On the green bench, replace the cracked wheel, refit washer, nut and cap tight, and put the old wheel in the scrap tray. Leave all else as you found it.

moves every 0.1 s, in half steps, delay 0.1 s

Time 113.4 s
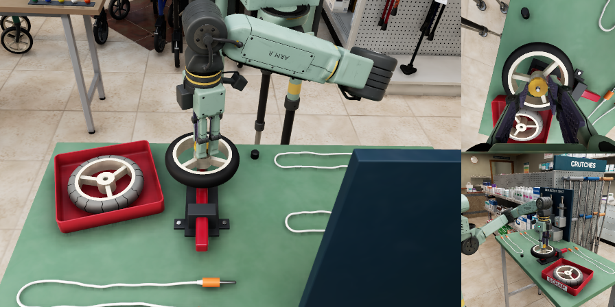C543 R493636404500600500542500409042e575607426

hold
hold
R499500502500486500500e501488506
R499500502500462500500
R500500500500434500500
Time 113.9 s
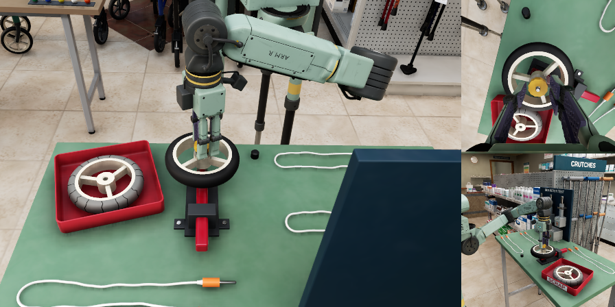C543 R493637404500600500549500413042e575605428

R501500498500408500500
R500500500500394500500
R500500500500390500500
R500500500500386500500
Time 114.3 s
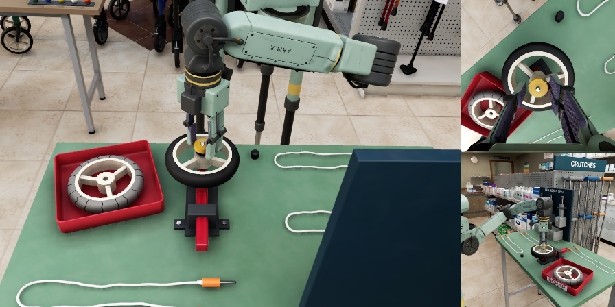C543 R493637404500600500593500464042e576598431

R500500500500388500500
R500500500500388500500e501482508
R500498500500388500500e502506497
R500500500500390500500e501504498
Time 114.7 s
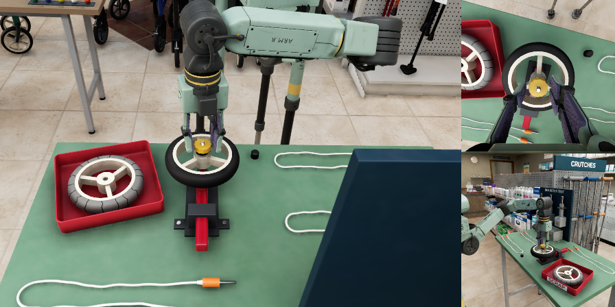C543 R493636404500600500589500546042e577594433

R500500500500390500500e501506498
R500500500500388500500e500496503
R500500500500386500500e502500501
R500500500500386500500e501502498
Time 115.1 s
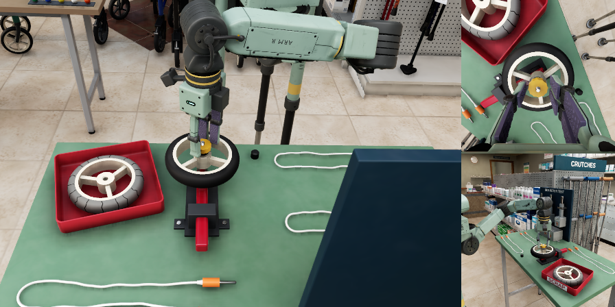C543 R493637404500600500526500597042e577594433

R500500500500388500500e501502498
R500500500500388500500e500496503
R500500500500388500500e500496503
R500500500500388500500e500504497
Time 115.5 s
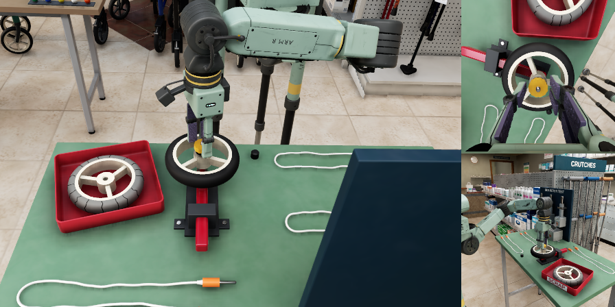C543 R493637404500600500445500584042e577593433

R500500500500390500500e500500500
R500500500500388500500e500506497
R500500500500386500500e499496502
R500500500500388500500e500498500
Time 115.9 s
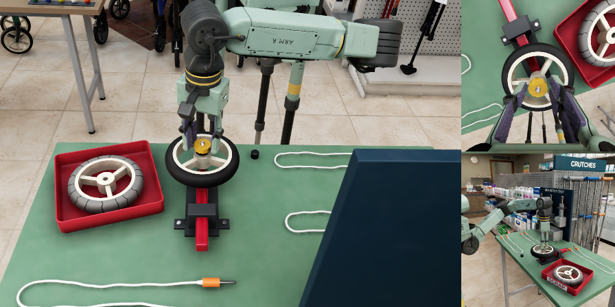C543 R493636404500600500401500516042e577594433

R500500500501388498500e498502499
R500500500500388500500e498502499
R500500500500388500500e500496503
R500500500500390500500e500496503
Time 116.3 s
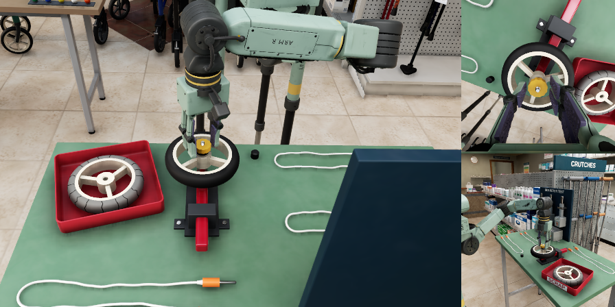C543 R493637404500600500422500437042e577593433

R500500500500388500500
R500500500500400500500e499474514
R500498500500420500500e500498500
R500500500500448500500
